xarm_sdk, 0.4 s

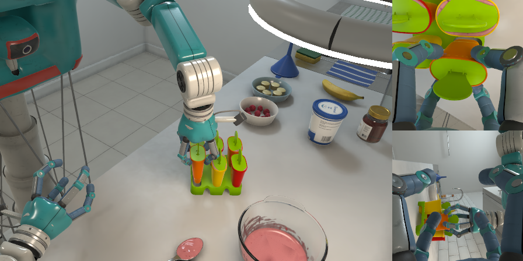R 451 -122 116, -33 93 14, 71 15 68, 64, tips 0 -39 123, 38 0 123, 0 39 123, -39 0 123. L 592 107 101, -3 15 -99, 99 -13 -5, 43, tips 0 28 123, 30 0 123, 0 -28 123, -26 0 123. Camera 889 -396 602, -42 68 -60, 82 56 7
right.set_servo_cartesian([450.6, -122.1, 116.5, 78.4, -45.8, -152.2])
right.set_gripper_position(434)
right.move_thumb(0.0, -39.0, 122.7)
right.move_index(38.5, 0.0, 122.9)
right.move_middle(0.0, 38.7, 123.1)
right.move_ring(-38.6, 0.0, 123.0)
left.set_servo_cartesian([591.5, 106.7, 100.9, -176.9, -8.4, 82.3])
left.set_gripper_position(287)
left.move_thumb(0.0, 28.4, 122.7)
left.move_index(29.8, 0.0, 123.3)
left.move_middle(0.0, -27.6, 122.8)
left.move_ring(-25.9, 0.0, 122.8)

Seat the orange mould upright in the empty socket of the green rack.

right.set_servo_cartesian([450.7, -122.3, 116.4, 78.4, -45.8, -152.2])
right.set_gripper_position(436)
right.move_thumb(0.0, -38.6, 122.7)
right.move_index(38.3, 0.0, 122.9)
right.move_middle(0.0, 39.0, 123.1)
right.move_ring(-38.8, 0.0, 123.0)
left.set_servo_cartesian([592.6, 105.8, 83.9, -176.9, -8.4, 82.3])
left.set_gripper_position(188)
left.move_thumb(0.0, 20.0, 120.0)
left.move_index(13.8, -1.0, 118.3)
left.move_middle(5.0, -13.5, 117.8)
left.move_ring(-17.9, -1.0, 120.8)
